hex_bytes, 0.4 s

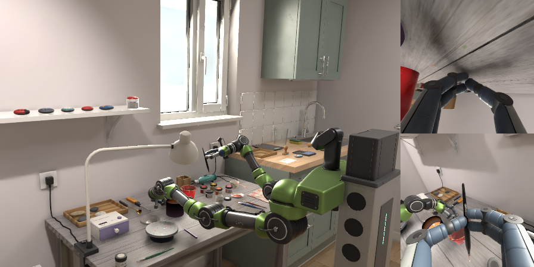R 37 466 1887, -94 33 7, 7 0 100, 0, tips 0 -9 129, 12 7 131, -12 7 131. L -209 718 1809, 14 68 72, -99 7 13, 0, tips 0 5 143, 12 -6 145, -12 -7 144. Camera 1490, 0 17 99, 100 -2 0

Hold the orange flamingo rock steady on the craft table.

8007FF801800800800FFF8008008008008008008008008007A77F47C98008008007FA8009AE81E80067080C80068280F
